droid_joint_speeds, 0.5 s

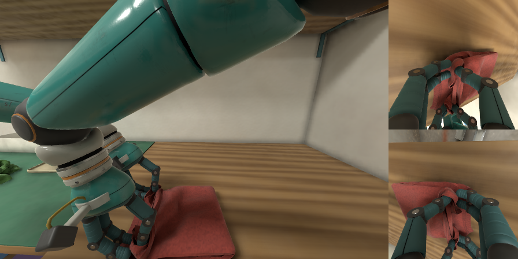R joints 107 -16 -98 55 97 -84 -20, 333 184 33, 11 -29 -95, -35 88 -31, 10, tips 0 -13 143, 12 14 146, -12 13 145. L joints 54 75 -63 105 -83 45 -35, 453 233 38, 19 -49 -85, 32 -79 52, 5, tips 0 10 143, 12 -11 145, -12 -11 145. Torso joints 480. Base. Head 18 14. Camera 197 28 286, 92 29 -25, 30 -95 0

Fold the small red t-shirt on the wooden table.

[0.00, 0.09, 0.11, 0.11, 0.00, 0.10, 0.02, 0.68, 0.000, -0.031, 0.003, 0.000, 0.028, 0.002, 0.000, 0.029, 0.002, -0.04, 0.12, 0.05, 0.04, 0.11, 0.02, -0.10, 0.68, 0.000, 0.038, 0.005, 0.000, -0.035, 0.004, 0.000, -0.035, 0.004, 0.000, 0.000, 0.000, 0.000, 0.00, 0.00]
